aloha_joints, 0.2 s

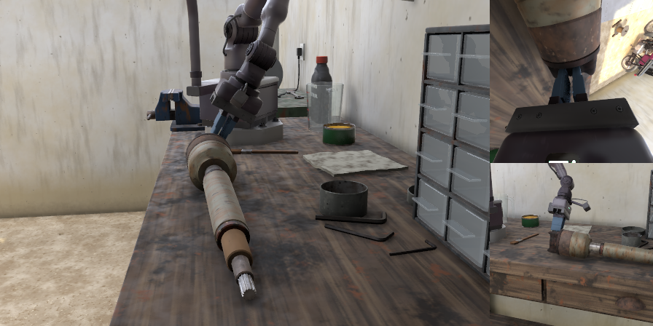R joints 34 54 -33 99 -6 37 4, 139 -404 978, -45 -21 -87, -70 -52 49, 9. Camera 626 -1290 1169, -42 87 -25, 90 43 -2
[0.595, 0.945, -0.575, 1.727, -0.102, 0.644, 0.063, 0.09]

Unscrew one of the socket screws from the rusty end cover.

[0.318, 1.207, -0.748, 1.686, -0.356, 0.738, 0.474, 0.00]
